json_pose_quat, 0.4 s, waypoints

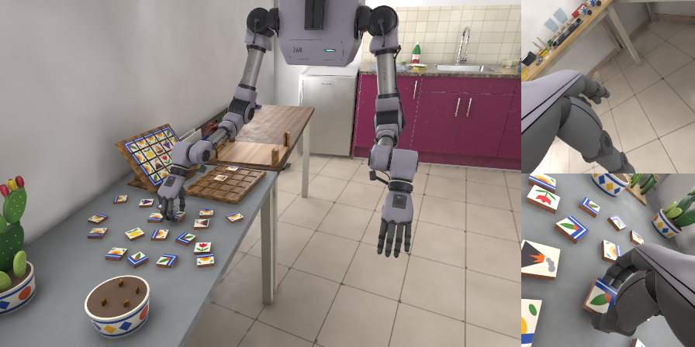R 534 -358 23, 0 0 -100, 100 -3 0, 44, tips 15 18 124, 23 77 125, 5 77 125, -11 40 64, -27 37 58. L 517 347 83, 0 0 -100, -100 0 0, 96, tips 15 12 123, 26 -105 124, 5 -106 125, -16 -106 122, -40 -102 103. Base. Camera 1428 362 676, -83 -36 -41, -39 92 -2
{"right": {"position": [0.534, -0.358, 0.023], "rotation": [0.000, -0.719, -0.695, 0.001], "gripper": 0.044, "thumb": [0.015, 0.018, 0.124], "index": [0.023, 0.077, 0.125], "middle": [0.005, 0.077, 0.125], "ring": [-0.011, 0.040, 0.064], "little": [-0.027, 0.037, 0.058]}, "left": {"position": [0.517, 0.347, 0.083], "rotation": [0.000, -0.708, 0.707, 0.000], "gripper": 0.096, "thumb": [0.015, 0.012, 0.123], "index": [0.026, -0.105, 0.124], "middle": [0.005, -0.106, 0.125], "ring": [-0.016, -0.106, 0.122], "little": [-0.040, -0.102, 0.103]}, "base": [0.000, 0.000, 0.000]}

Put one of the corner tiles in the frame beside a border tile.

{"right": {"position": [0.505, -0.362, 0.067], "rotation": [-0.001, -0.757, -0.653, 0.002], "gripper": 0.029, "thumb": [0.016, 0.031, 0.122], "index": [0.022, 0.068, 0.124], "middle": [0.005, 0.069, 0.124], "ring": [-0.011, 0.040, 0.060], "little": [-0.027, 0.037, 0.055]}, "left": {"position": [0.518, 0.346, 0.083], "rotation": [0.000, -0.708, 0.707, -0.001]}}
